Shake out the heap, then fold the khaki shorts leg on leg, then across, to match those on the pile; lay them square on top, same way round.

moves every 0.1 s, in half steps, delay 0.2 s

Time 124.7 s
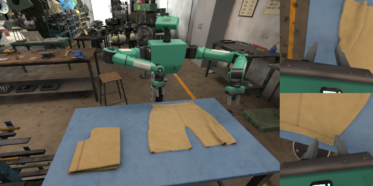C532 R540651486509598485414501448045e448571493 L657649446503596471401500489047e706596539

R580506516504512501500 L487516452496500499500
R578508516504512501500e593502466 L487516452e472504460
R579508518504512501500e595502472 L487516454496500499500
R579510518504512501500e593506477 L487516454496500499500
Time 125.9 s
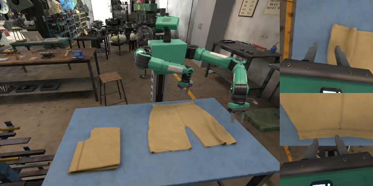C532 R590659497501600494404499474045e506577479 L651662415504594467401500489047e687603517

R561546523504512499500e569542508 L488536466
R557550522504510499500 L488536468
R557554522504510499500 L488536468
R548546519502510500500 L491530471
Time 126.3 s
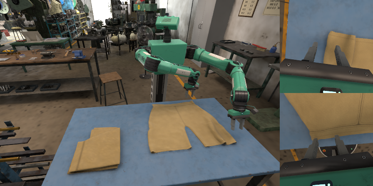C532 R604668501500600498402500483045e521585481 L648670407504594467401500489047e680606511

R536536518502508500500 L490524479
R520520510 L494512489
R507508505
hold
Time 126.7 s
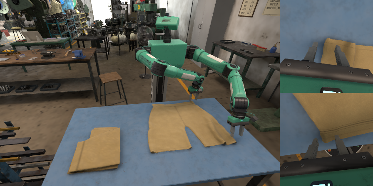C532 R614678505499600500401499489045e530592483 L647676401504594467401500489047e674609508

R498498502
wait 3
L496496501
L494496501
hold
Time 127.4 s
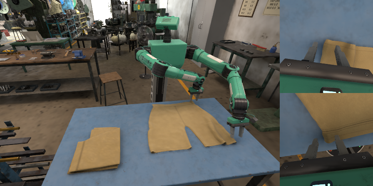C532 R614678505500600500401500488045e530592483 L647676401504594466401500489047e674610507

hold
R498500500 L498500502
R498512500 L498514502
R500526498 L498530502
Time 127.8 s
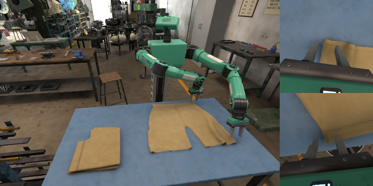C532 R614678505500600500401500488045e530592483 L646676401504594466401500489047e673610507

R500532500 L498536502
R498528500e507514503 L500532502
R496522503 L498522502
R498514500 L498514502
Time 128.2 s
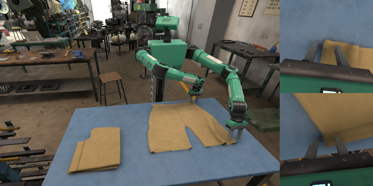C532 R615684504500600500401500488045e531595484 L646683401504594467401500489047e672613507

R496510501 L498508502
R498504500 L498504502
hold
hold
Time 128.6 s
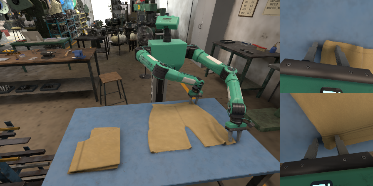C532 R615686504500600500401500489045e531596484 L646686401504594466401500489047e671614507

hold
R494502501500500500493 L496498501500500500493
R492502499500500500487 L492498501500500500487
R492502499 L492498501
R492502499500500498493 L492498501500500500492
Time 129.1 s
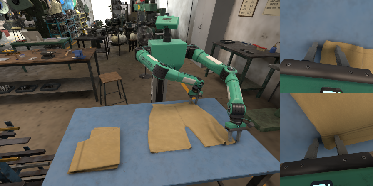C532 R614686504499600500401499489032e531596484 L646686401504594466401500489035e671614507

R490502500 L492498501
R490502500500500498494 L492498501500500498493
R490502500 L492498501
R490502502500500500493 L492498501500500500493
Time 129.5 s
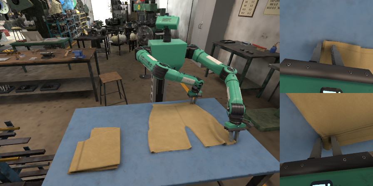C532 R613686504500600500401499489019e530596483 L645686401504594466401500489019e670614507

R490502502 L492498501
R490502502500500500496 L494498501500500500496
R490502500 L494498501
R490504500 L494498501
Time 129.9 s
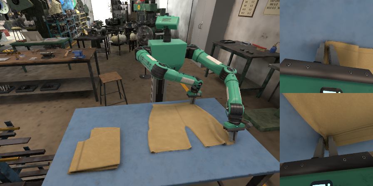C532 R612686504500600500401500488008e529596483 L643686401504594466401500489007e670614506

L494498501
hold
R494502501 L498498502498500500495
L498498502
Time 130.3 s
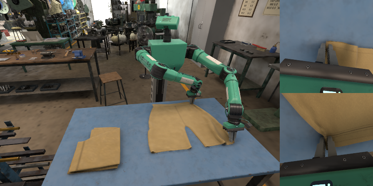C532 R611686504500600500401500488008e528596483 L643686401504594466401500489007e669614506

hold
hold
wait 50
L515496505
R496500503 L532494508
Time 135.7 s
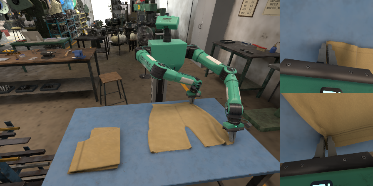C532 R610686504500600500401500488008e528596482 L643686401504594466401500489004e670614506

R496494503500500502500 L540486509
R496488503501500504500 L532476508501500504500
R492476501499500508500 L513458506498500509500
R488466500499500514500 L492442501497500515500
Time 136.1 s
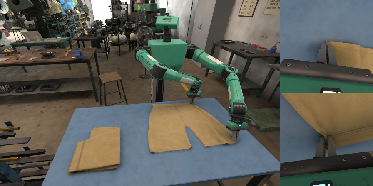C532 R610685504499600500401499488007e528595483 L650684402503594466401499489004e674613509

R486458501497500517495 L482430499497500517500
R486454501497500517500 L476428500497500517500
R484456501498500513500e509470504 L474430501496500513500
R482462499500500510500e500472502 L471434499498500509500
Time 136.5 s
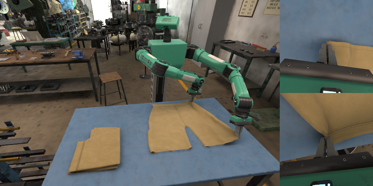C532 R608678504488599498401488489005e530590483 L647671402493593464401488489004e678609511

R480464500499500508500e496476501 L467436498497500507500
R478464500499500508500e492478499 L463438497497500507500
R475464498499500508500e492478499 L461440497497500507500
R475466498499500506500 L457442498499500508500
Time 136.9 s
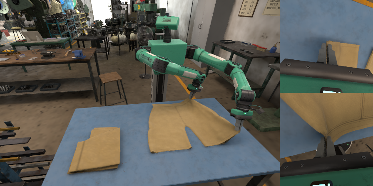C532 R604670503482598498402482489005e530584484 L642658401488592462402482489004e679605511

R473468499499500506500 L455444498499500508500
R473468499499502506500 L455448496499500506500
R473470499 L455450496
R474472501 L453452497498500500500
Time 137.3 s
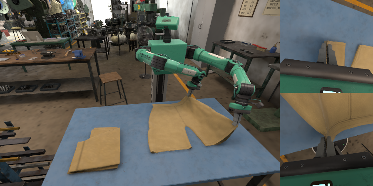C532 R599663502478597498403477489004e527579483 L633647400483591462403477489004e677601508

R469472500500500498500 L449454497497500496500
R467474498 L446454496
R467476498501500496500 L444456496499500494500
R467476498501500496500 L444458496
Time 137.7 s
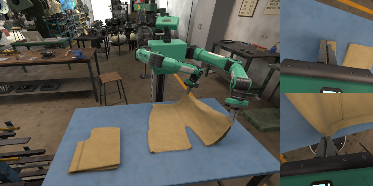C532 R594658502478598497403478489004e520575482 L623638399484590461403478489004e672596505

R465478498501500496500 L442464496499500496500
R465480498501500496500 L440468497499500494500
R465484498501500494500e450488495 L440474495499500492500
R465488498501500492500e448490495 L440478495500500490500e443476476
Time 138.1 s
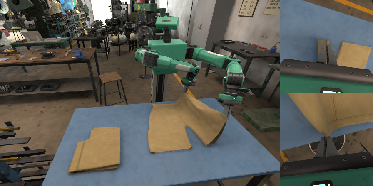C532 R587654501482598498402482489004e511573481 L611631398487591460402482489004e664591501

R463490499502500489500 L440482497500500490500
R463490499502500489500 L440482497500500490500
R463490499502500489500 L440486495500500488500
R465490498502500487500 L438484495500500488500
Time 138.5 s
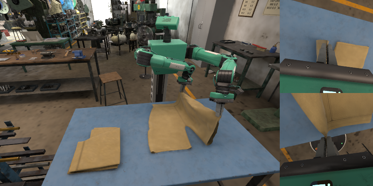C532 R580652501489599499401489489004e500571480 L599628396494592461401489489004e653587497

R463492499502500487500 L436486496500500488500
R463494497500500490500 L438488495500500488500
R467494498500500490500 L442492496500500488500
R469496500502500489500 L449494497500500490500
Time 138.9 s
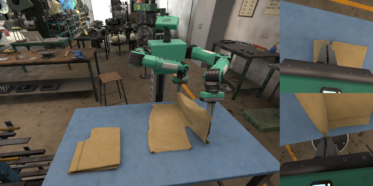C532 R572650500497600500401497489004e487572480 L586625395502592461401497489004e639583493

R476496500502500491500 L459494499501500492500
R484498501 L472496501499500494500
R492498501500500498500 L486496503
hold
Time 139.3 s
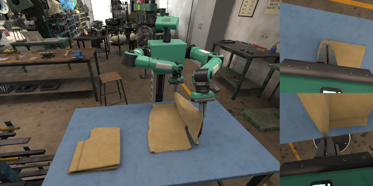C532 R567650499503600501401503489004e478573481 L577625394508592461401504489004e627582492

hold
L500498502
hold
hold
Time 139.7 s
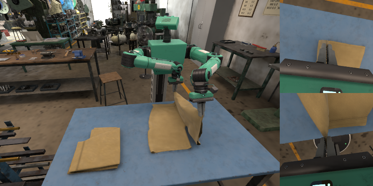C532 R567650499503600501401503489004e477573481 L577625394508592461401504489004e627582492

hold
hold
L503498504
R502498502 L505498503
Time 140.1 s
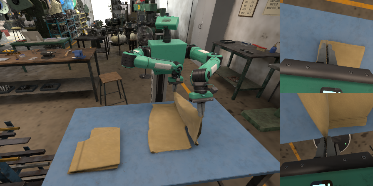C532 R567650499503600501401503489004e477573481 L577625394508592461401504489004e627582492

hold
hold
hold
hold
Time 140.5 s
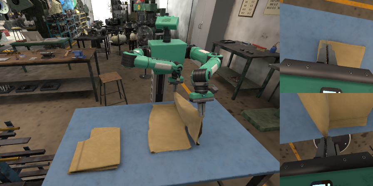C532 R567650499503600501401503489004e477573481 L577625394508592461401504489004e627582492

R501498504 L503496504
R505498505 L507496507 B500499499
R509498506500498500500 L516496507500498500500 B501499496
R514498508e512496498 L522498510 B502498494
R518498509500496498500 L530498511500496500500 B503497491
R522498510500496498500 L539498513500496500500 B504496489
